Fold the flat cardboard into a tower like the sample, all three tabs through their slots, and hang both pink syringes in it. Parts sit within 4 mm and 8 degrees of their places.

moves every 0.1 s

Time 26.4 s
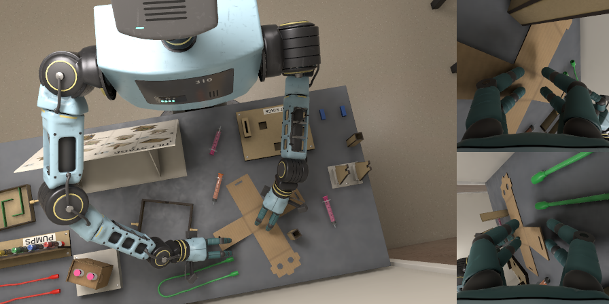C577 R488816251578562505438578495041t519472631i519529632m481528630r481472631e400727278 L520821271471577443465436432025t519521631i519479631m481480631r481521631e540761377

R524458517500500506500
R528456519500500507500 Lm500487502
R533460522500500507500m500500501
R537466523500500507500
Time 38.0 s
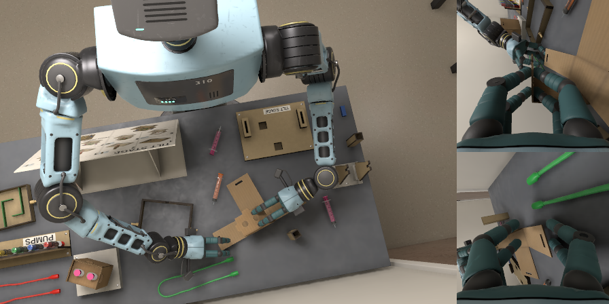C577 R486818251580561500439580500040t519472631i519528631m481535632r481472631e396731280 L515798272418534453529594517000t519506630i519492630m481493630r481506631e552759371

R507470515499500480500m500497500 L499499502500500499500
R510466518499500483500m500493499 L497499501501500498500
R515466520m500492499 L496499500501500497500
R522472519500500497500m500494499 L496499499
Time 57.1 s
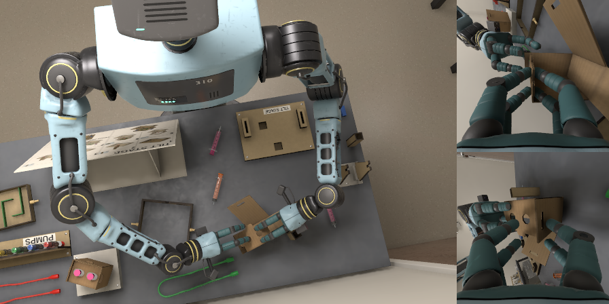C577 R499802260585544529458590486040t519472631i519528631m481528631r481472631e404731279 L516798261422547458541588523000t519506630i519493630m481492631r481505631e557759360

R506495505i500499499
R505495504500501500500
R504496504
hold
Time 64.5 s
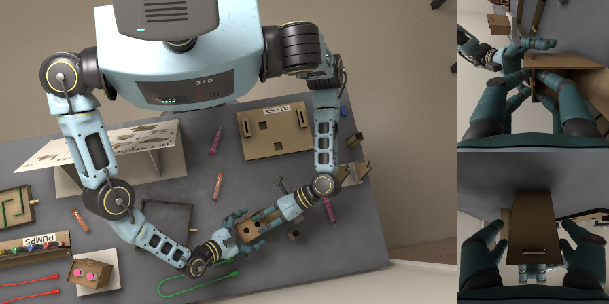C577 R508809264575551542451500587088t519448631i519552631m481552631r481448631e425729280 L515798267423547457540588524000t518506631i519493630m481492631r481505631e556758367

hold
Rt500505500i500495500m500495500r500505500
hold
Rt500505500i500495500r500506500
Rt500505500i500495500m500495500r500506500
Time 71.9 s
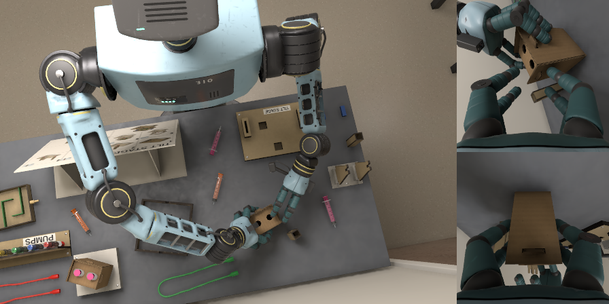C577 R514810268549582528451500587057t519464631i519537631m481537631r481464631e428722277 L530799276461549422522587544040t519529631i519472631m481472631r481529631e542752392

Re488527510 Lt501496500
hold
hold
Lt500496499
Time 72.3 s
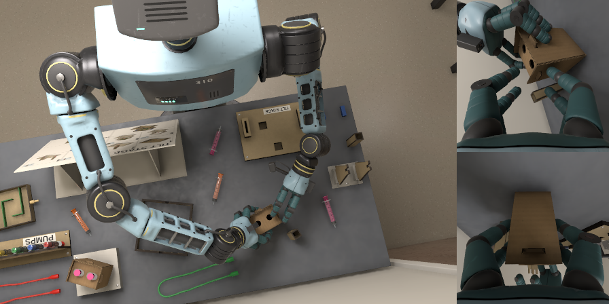C577 R514810268549582528451500587057t519464631i519537631m481537631r481464631e425729279 L530799276461549422522587544040t519529631i519472631m481472631r481529631e542752392

hold
R501500502
hold
L498499500t500495499i500502500m500502500r500498500
L501499502t500497500i500503500m500503500r500497500
L505497504t500492498i500511497m500511497r500489498e499498502
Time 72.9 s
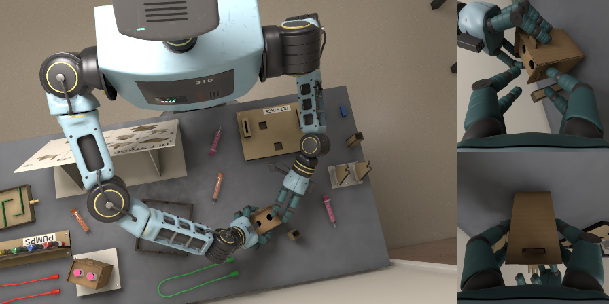C577 R514810268550582528451500587057t519464631i519537631m481537631r481464631e424729280 L530799276461549422522587544039t518528631i519474631m481474631r481527631e542752392

L511490510t500486496i500519494m500519494r500481495
L517481517t500484495i500522492m500522492r500478493
R499500502500502500500 L522470523500501499500t500503502i500494502m500494502r500505502
R499498502500504500500 L525461527500502496500
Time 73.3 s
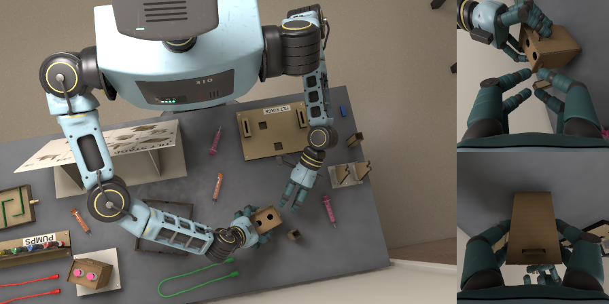C577 R514810268550582528452500588057t519464631i519537631m481537631r481464631e425729280 L536793281461549422522587544015t518518629i519487628m481487628r481514628e544748396

R498498502499509500500 L530462522502508487500
R498498503499514500500 L536470513504515475500
R497498504499519500500 L540481502507521463500
R498499505500522500500 L544489493510524455500
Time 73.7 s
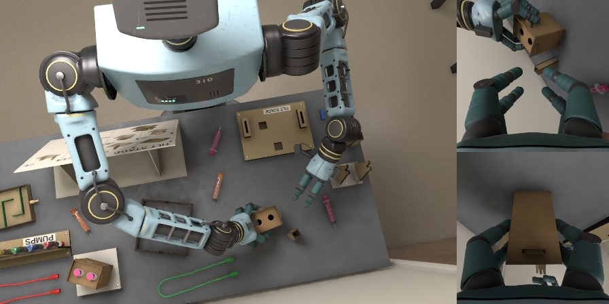C577 R514809268553583519466500594057t519464631i519537631m481537631r481464631e421727278 L547785285464562430550576542031t518524631i519476631m481476631r481524631e554741399

R497499505500523500500 L546494487513524453500e560487463
R498499506500523499500 L546495485516521452500
R497499506501523499500e502480492 L546496485518517453500
R498499507501523499500e500490496 L545496485518514454500
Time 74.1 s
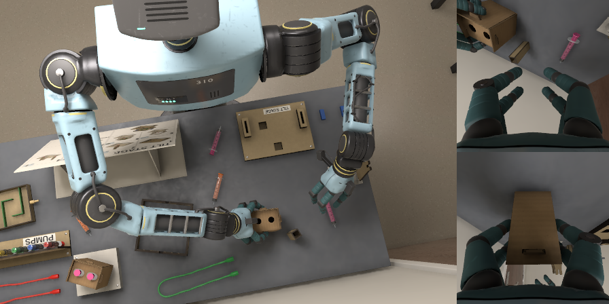C577 R514809269557582505490501599057t519464631i519537631m481537631r481464631e420721275 L561785281487585449588534535032t518524631i519476631m481476631r481524631e573736387

R498499508501523500500 L541500488518510459500
R499499507501523500500 L535506491518507466500
R500499506500524500500 L525519497520505479500
R500499505500524499500 L513533504522503492500
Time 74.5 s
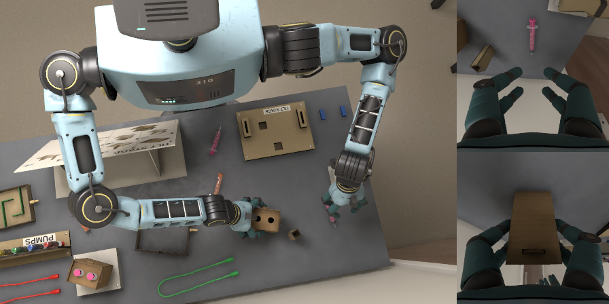C577 R514809271556583492514500599057t519464631i519537631m481537631r481464631e418723276 L572788278514594468596496529032t518524631i519476631m481476631r481524631e585730371

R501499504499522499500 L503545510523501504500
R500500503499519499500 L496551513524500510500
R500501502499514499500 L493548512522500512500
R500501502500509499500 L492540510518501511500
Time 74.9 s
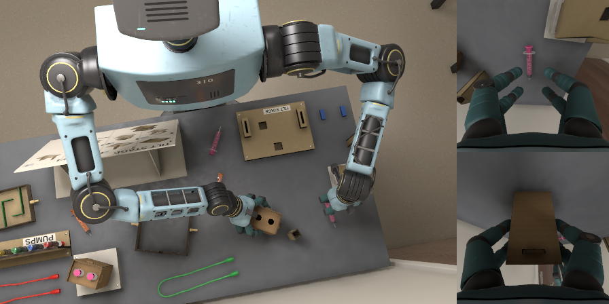C577 R514809272554582482532500595057t519464631i519537631m481537631r481464631e415730279 L572802282507599489596496528032t518524631i519476631m481476631r481524631e585734362

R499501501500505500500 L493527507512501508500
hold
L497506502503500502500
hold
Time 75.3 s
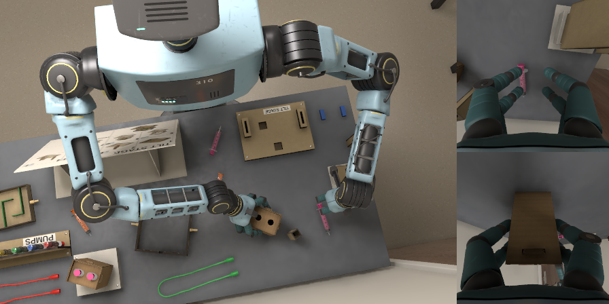C577 R514810272553582480536500593057t519464631i519537631m481537631r481464631e415732280 L571809284500600500596500527032t518524631i519476631m481476631r481524631e582738358

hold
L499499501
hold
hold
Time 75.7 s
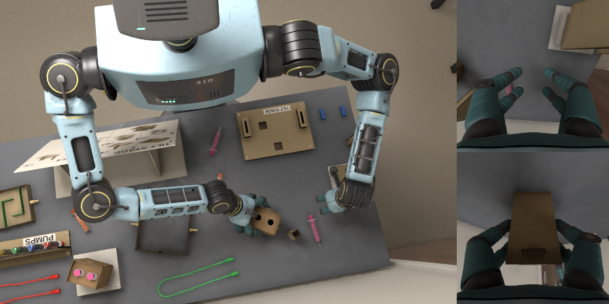C577 R514810272553582480536500593057t519464631i519537631m481537631r481464631e415732280 L570809284500600500596500527032t518524631i519476631m481476631r481524631e582738358

hold
L500498501
hold
hold
L499499501
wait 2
Rt500507500i500489499m500489499r500512498 L495499500
Rt500502500i500497500m500498500r500503500 L491500499
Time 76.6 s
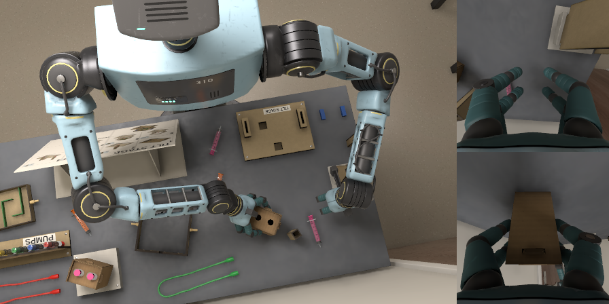C577 R514810272553582480536500593058t519464631i519537631m481537631r481464631e415732280 L571809284500600500596500527032t518524631i519476631m481476631r481524631e582738358

Rt500498500i500502500m500502500r500499500 L484500496
Rt500497500i500504500m500504500r500497500 L479500495
Rt500493500i500506500m500506500r500493500 L475500493500499500500
Rt500488500i500513500m500512500r500486500 L474500493
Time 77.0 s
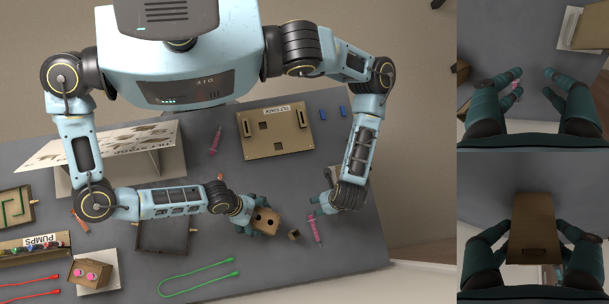C577 R514810272553582480536500593065t519460631i519541631m481541631r481460631e415732280 L565809282500600500596500527032t518524631i519476631m481476631r481524631e581740356

Ri500509500m500509500r500489500 L474500493
R498498502t500494500r500494500e500496498 L474501493
R494492503i500501500e495494496 L477503494
R489484505e489491494 L482506495
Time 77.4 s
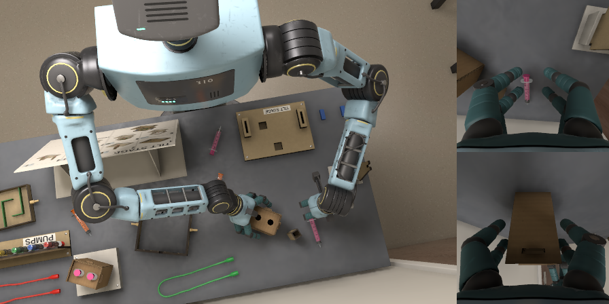C577 R514809272553582480536500593084t519450631i519550631m481549631r481450631e415731279 L558809280500600500596500528032t518524631i519476631m481476631r481524631e578744353

R483475506e481487492 L488511496
R479468508e475484491 L494515497
R472461511e468480491 L497517498
R467455512e463476492 L499517499499500499500
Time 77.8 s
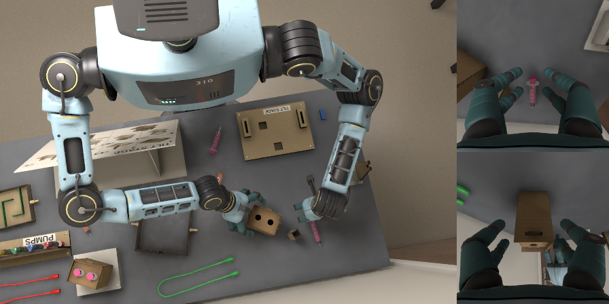C577 R508801274553582479536500593084t519450631i519550631m481550631r481450631e408727277 L555814278499600501596500528032t518524631i519476631m481476631r481524631e575747351

R461451509500501500500e457472494 L500514500
R456451501500502500500e453469497 L499512500
R450455487500505500500e448466501 L499511501
R446459472500507500500e445464506 L499510501500500500500
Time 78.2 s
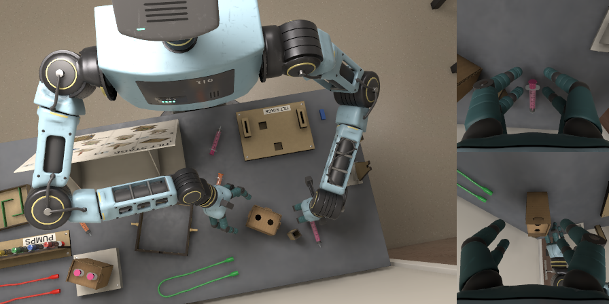C577 R495786274553582478538501593084t519450631i519550631m481550631r481450631e394718275 L555818278500600500596500528032t518524631i519476631m481476631r481524631e574748351

R443462462500509500500e444465512 L500509501
R442463456500509500500e445464517 L499509501
R441464454500510500500e447467522 L499509501
R441464453500510500500e452468525 L499509501
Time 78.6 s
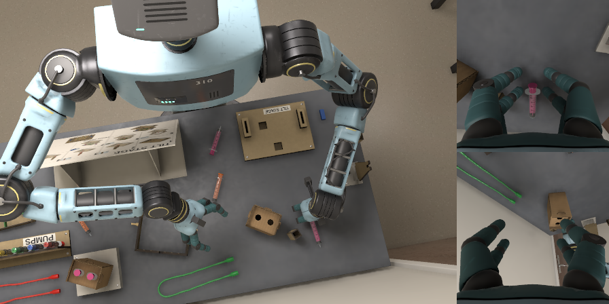C577 R478775262550582473546500589084t519450631i519550631m481550631r481450631e377707280 L555821278500600500596500528032t518524631i519476631m481476631r481524631e573749351

R441464453500510500500e455470528 L499508501
R443464454500510500500 L500506501
R450469460500509500500
R460475468500507500500
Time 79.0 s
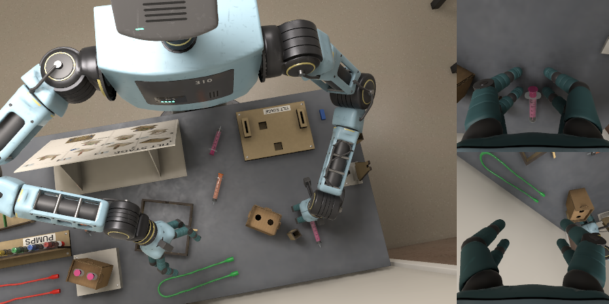C577 R460764247547582468555500583084t519450631i519550631m481550631r481450631e364699288 L555824278500600500596500528032t518524631i519476631m481476631r481524631e572749350

R474484480500505500500
hold
hold
hold
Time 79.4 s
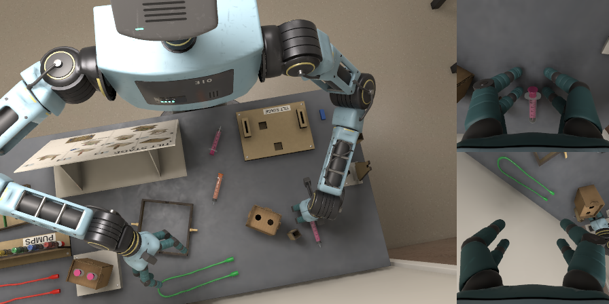C577 R454760242546582467559500581084t519450631i519550631m481550631r481450631e360697292 L555824278500600500596500528032t518524631i519476631m481476631r481524631e572749350

hold
hold
R500499501 L500499498t500495500i500504500m500504500r500495500
L500499497
Lt500495500i500504500m500504500r500495500
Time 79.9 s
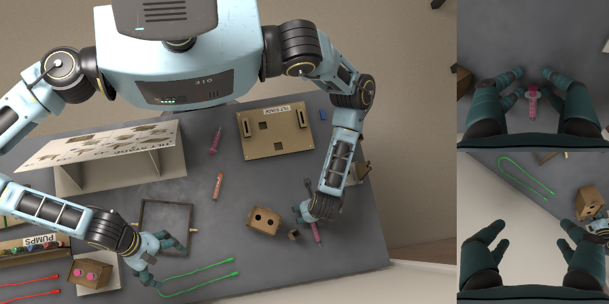C577 R454760242546582466559500581084t519450631i519550631m481550631r481450631e360697292 L555824277500600500596500528025t518520631i519479631m481479631r481520631e572749350

L500500498t500495500i500504500m500504500r500495500
L500500500t500495500i500504500m500504500r500495500
Lt500495500i500504500m500504500r500495500
Lt500495500i500504500m500504500r500495500
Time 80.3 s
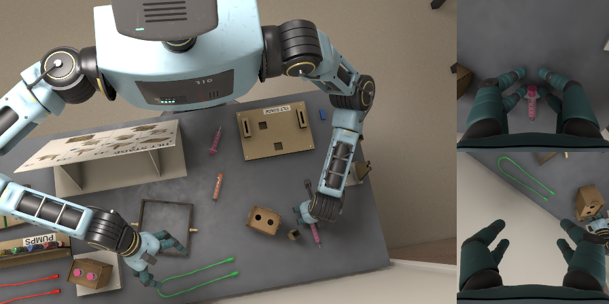C577 R454760242546582466559500581084t519450631i519550631m481550631r481450631e360697292 L555824277500600500596500528014t518514631i519483631m481483631r481515631e572749349

Lt500495500i500504500m500504500r500495500
Lt500495500i500504500m500504500r500495500
L500499501t500495500i500504500m500499500r500500499
L500496501t500494500i500504501m500499500
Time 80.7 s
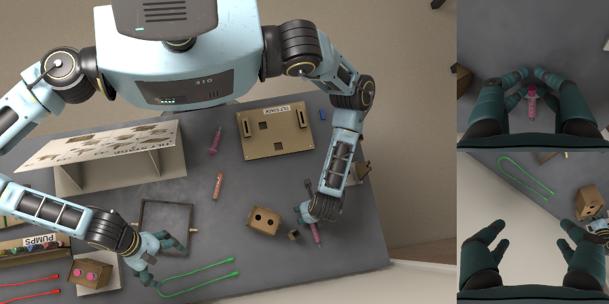C577 R454760242546582466559500581084t519450631i519550631m481550631r481450631e360697292 L555824277500600500596500528004t518508631i519488631m481484631r481513631e572749349

L500490501i500504501
L500479501i500505500
L500467501i500506500e507495503
L500454501t500498499i500503499m500503499r500498500
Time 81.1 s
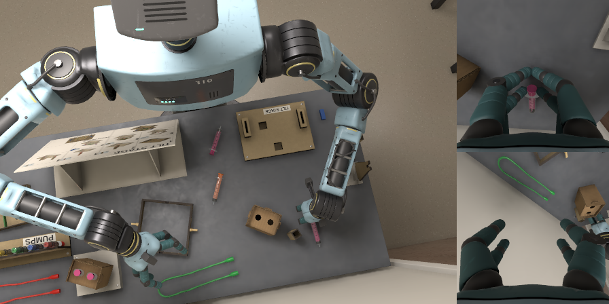C577 R454760242546582467559500581084t519450631i519550631m481550631r481450631e360697292 L555817277500600500596500528000t518505632i519492632m481483631r481514631e573748350

L500445500t500494497i500508496m500509497r500493498
L501438499496500499500t500496498i500505497m500506498r500496499
L501434496492500497500t500496498
L503431492482500493500r500496499
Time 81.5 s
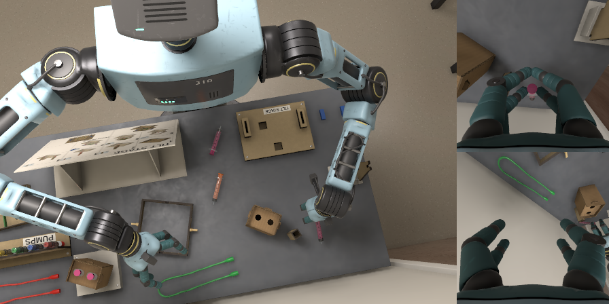C577 R454760242546582467559500581084t519450631i519550631m481550631r481450631e360697292 L556798276502600495596500528000t518504631i519492631m481485631r481513631e578744352

L505432488473500490500
L505440486471500490500
L503451488473500491500
L502468491482500494500t500497499e506491513
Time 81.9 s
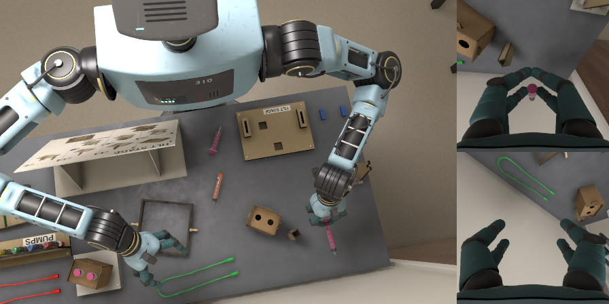C577 R454760242546582466559500581084t519450631i519550631m481550631r481450631e360697292 L557780271512594467596498529000t518504631i519491631m481485631r481513631e583737358

L501482495i500504498
hold
hold
Lt500498499
hold
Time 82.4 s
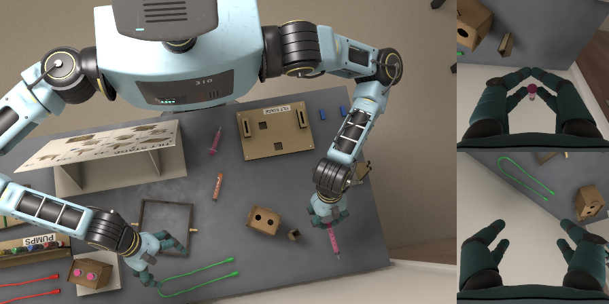C577 R454760242546582467559500581084t519450631i519550631m481550631r481450631e360697292 L558778270514591462596497529000t518504631i519491631m481485631r481513631e584736359

B499500500
B493496500
B482490500
B469484500
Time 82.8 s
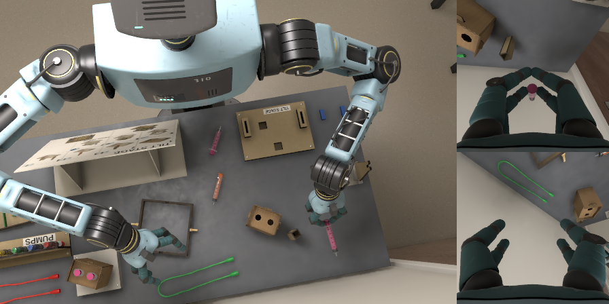C577 R452761245546583467559500581084t519450631i519550631m481550631r481450631e358697294 L556778273514592462596498529000t518504631i519491631m481485631r481513631e582736362

B458478500
L496497506i500504498 B450474500
B445471500
B444471500
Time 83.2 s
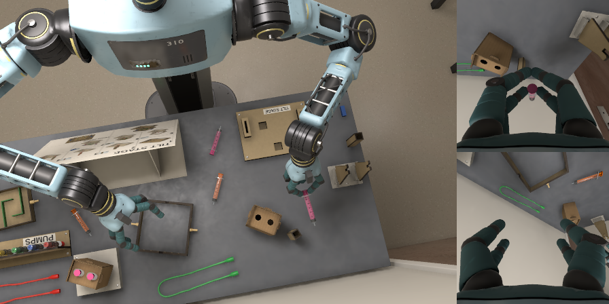C577 R437760267546582466559500581084t519450631i519550631m481550631r481450631e345697313 L541777295514591462596497529000t518504631i519491631m481485631r481513631e569736381

B448472500
B455476500
B464481500
B475487500
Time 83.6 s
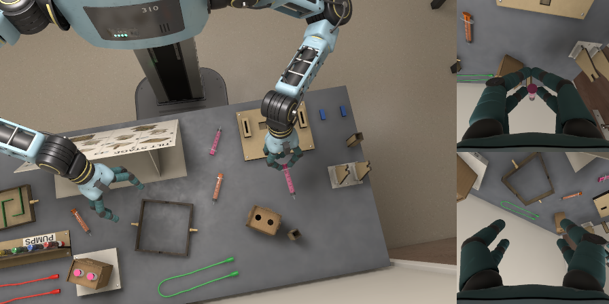C577 R425760283546582466559500581084t519450631i519550631m481550631r481450631e333698330 L529777311514591462596497529000t518504631i519491631m481485631r481513631e556736398

B487494500
hold
hold
hold
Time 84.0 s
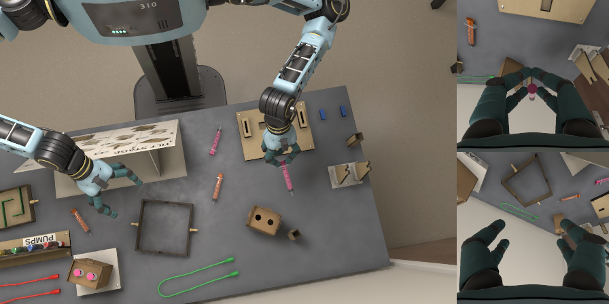C577 R425760284546582467559500581084t519450631i519550631m481550631r481450631e331698334 L529778312514592462596498529000t518504631i519491631m481485631r481513631e555736401

Li500503498
hold
hold
Lt500499499
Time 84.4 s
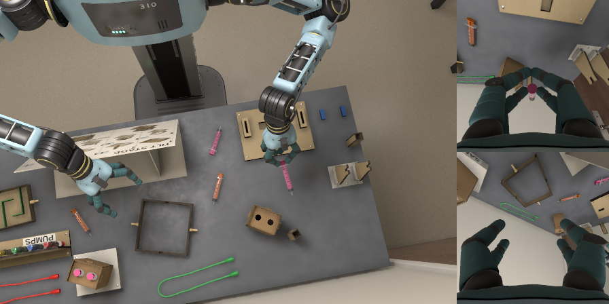C577 R424760284546582466559500581084t519450631i519550631m481550631r481450631e331697334 L528777313514591462596497529000t518504631i519491630m481485631r481513631e555736401

hold
Li500504499
hold
hold
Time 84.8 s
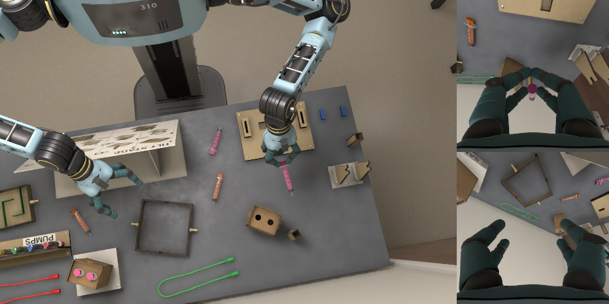C577 R424760284546582467559500581084t519450631i519550631m481550631r481450631e331697334 L528778312514591462596498529000t518504630i519491630m481485631r481513631e555736401

L497496503502493506500
L494494504505484512500t500498499
L489490505509471522500
L486487506513462528500
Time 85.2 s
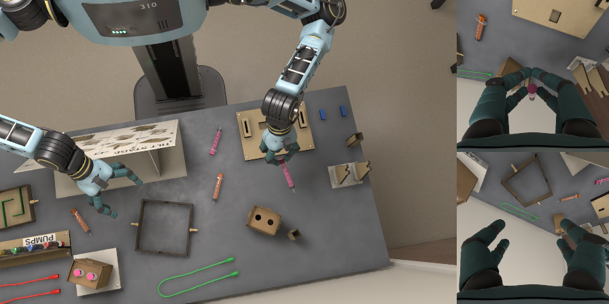C577 R424760284546582466559500581084t519450631i519550631m481550631r481450631e331697334 L526776313507595469588508546000t518504630i519491631m481485631r481513631e553738400

L484484506516455533500e485519478
L483483505519453534500e496504477
L483483502521451534500e508489477
L484483498523451533500e511485478
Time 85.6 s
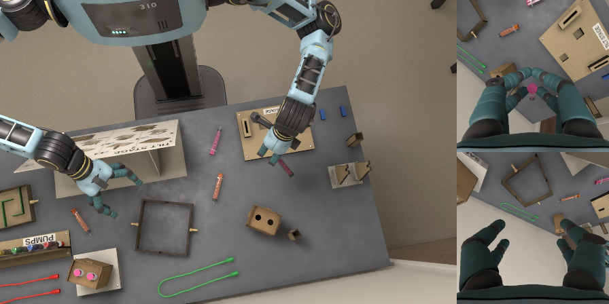C577 R424760284546582466559500581084t519450631i519550631m481550631r481450631e331697334 L521772315486598484555521581000t518504630i519491631m481485631r481513631e550742393

L486484493524450532500e510486480
L487484488525450532500e503494482
L489484480523449531500
L491484471521448530500
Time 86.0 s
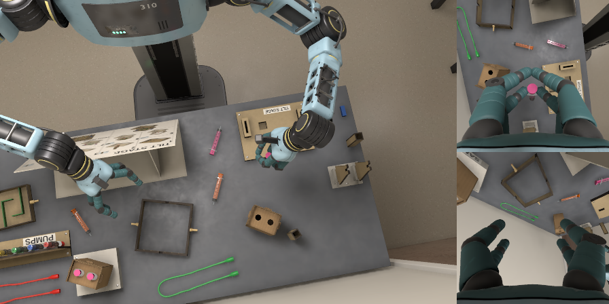C577 R424760284546582466559500581084t519450631i519550631m481550631r481450631e331698334 L516766310456589494492503600000t518504630i519491631m481485631r481513631e552739387

L494486459516446529500
L497488448510445526500
L502491437501446522500
L506493429493447517500
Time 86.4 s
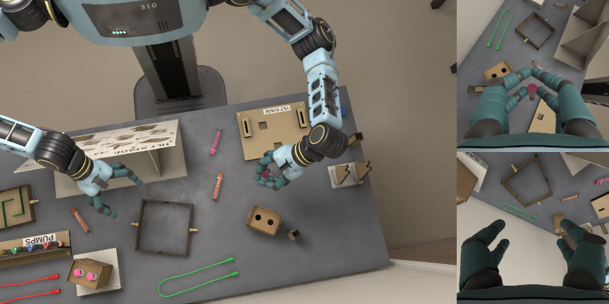C577 R424760284546582466559500581084t519450631i519550631m481550631r481450631e331697334 L515762293442576472441484579000t518504630i519491631m481485631r481513631e547744382

L510496424484451510500
L512498424478455503500
L512499433476463497500
L510499447478472494500
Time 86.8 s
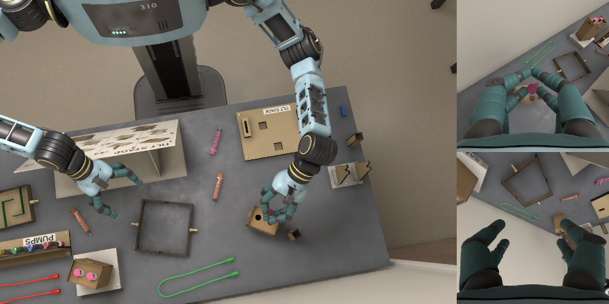C577 R424760284546582466559500581084t519450631i519550631m481550631r481450631e331697334 L519762270459564435412492547000t518504630i519491631m481485631r481513631e539749379

L506498467484482494500
hold
hold
L501500499
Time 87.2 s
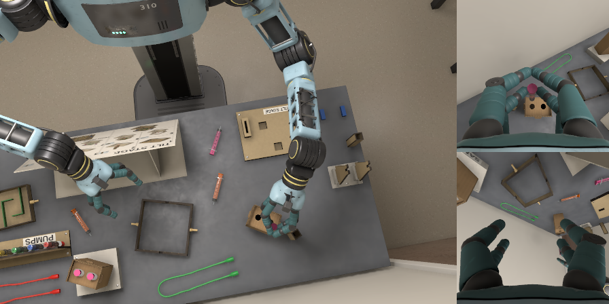C577 R424760284546582466559500581084t519450631i519550631m481550631r481450631e331697334 L520761263470559425407500537000t518504630i519491631m481485631r481513631e536752378

hold
hold
L500499501500500500500
hold
L500500502
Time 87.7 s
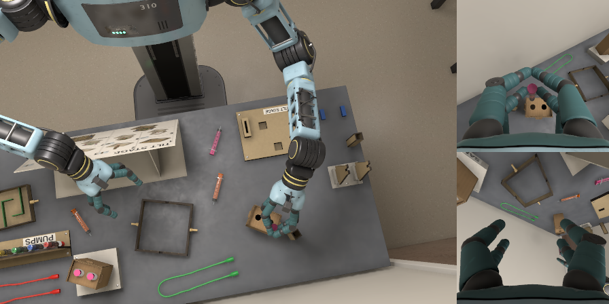C577 R424760284546582467559500581084t519450631i519550631m481550631r481450631e331697334 L520762263470558424407500537000t518504630i519491631m481485631r481513631e535752378

L501506505
L501513508499499500500
L502522512
L503528514498499501500
